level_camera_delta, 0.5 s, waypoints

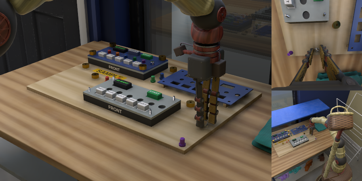R 158 551 1006, 0 100 0, 65 0 76, 25. Base. Camera 589, -1 42 91, 100 3 0

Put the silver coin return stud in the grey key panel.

R500500499500500500483 B500500500
